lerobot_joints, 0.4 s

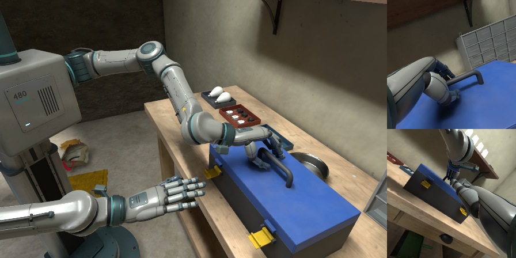R joints 83 50 79 101 11 5 -110, 619 -12 99, 40 45 -80, 53 60 60, 26, tips 56 104 74, 27 140 92, 4 150 97, -17 141 92, -40 121 80. L joints 103 23 60 67 -121 -81 145, 791 209 173, 59 15 -80, -51 -70 -50, 29, tips 15 -26 122, 22 -71 123, 4 -69 123, -13 -70 120, -28 -71 108. Torso joints 753. Camera 866 -337 607, -42 72 -55, 86 50 -1
{"right_j1.pos": 83.4, "right_j2.pos": 50.0, "right_j3.pos": 79.4, "right_j4.pos": 101.1, "right_j5.pos": 11.3, "right_j6.pos": 4.8, "right_j7.pos": -110.0, "right_grip.pos": 28, "right_thumb_x.pos": 56.0, "right_thumb_y.pos": 103.7, "right_thumb_z.pos": 74.0, "right_index_x.pos": 26.9, "right_index_y.pos": 140.3, "right_index_z.pos": 92.2, "right_middle_x.pos": 4.0, "right_middle_y.pos": 150.0, "right_middle_z.pos": 96.8, "right_ring_x.pos": -17.3, "right_ring_y.pos": 141.4, "right_ring_z.pos": 92.4, "right_little_x.pos": -40.0, "right_little_y.pos": 121.0, "right_little_z.pos": 80.3, "left_j1.pos": 103.2, "left_j2.pos": 22.9, "left_j3.pos": 60.4, "left_j4.pos": 67.3, "left_j5.pos": -120.8, "left_j6.pos": -81.0, "left_j7.pos": 145.0, "left_grip.pos": 31, "left_thumb_x.pos": 15.1, "left_thumb_y.pos": -26.1, "left_thumb_z.pos": 122.0, "left_index_x.pos": 21.5, "left_index_y.pos": -71.3, "left_index_z.pos": 123.1, "left_middle_x.pos": 4.4, "left_middle_y.pos": -68.8, "left_middle_z.pos": 122.8, "left_ring_x.pos": -12.7, "left_ring_y.pos": -70.1, "left_ring_z.pos": 119.6, "left_little_x.pos": -27.6, "left_little_y.pos": -71.0, "left_little_z.pos": 108.0, "t1.pos": 753.3}

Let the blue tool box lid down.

{"right_j1.pos": 83.3, "right_j2.pos": 50.1, "right_j3.pos": 79.4, "right_j4.pos": 101.2, "right_j5.pos": 11.3, "right_j6.pos": 4.9, "right_j7.pos": -110.0, "right_grip.pos": 28, "right_thumb_x.pos": 56.0, "right_thumb_y.pos": 103.7, "right_thumb_z.pos": 73.9, "right_index_x.pos": 27.3, "right_index_y.pos": 140.1, "right_index_z.pos": 91.8, "right_middle_x.pos": 4.5, "right_middle_y.pos": 149.3, "right_middle_z.pos": 97.2, "right_ring_x.pos": -17.3, "right_ring_y.pos": 141.4, "right_ring_z.pos": 92.3, "right_little_x.pos": -40.1, "right_little_y.pos": 121.4, "right_little_z.pos": 80.4, "left_j1.pos": 104.4, "left_j2.pos": 23.6, "left_j3.pos": 60.6, "left_j4.pos": 68.8, "left_j5.pos": -119.9, "left_j6.pos": -82.0, "left_j7.pos": 144.9, "left_grip.pos": 62, "left_thumb_x.pos": 15.0, "left_thumb_y.pos": -10.4, "left_thumb_z.pos": 121.8, "left_index_x.pos": 21.2, "left_index_y.pos": -85.5, "left_index_z.pos": 122.8, "left_middle_x.pos": 4.4, "left_middle_y.pos": -85.5, "left_middle_z.pos": 122.9, "left_ring_x.pos": -12.6, "left_ring_y.pos": -83.3, "left_ring_z.pos": 119.6, "left_little_x.pos": -27.7, "left_little_y.pos": -83.3, "left_little_z.pos": 105.9, "t1.pos": 753.3}
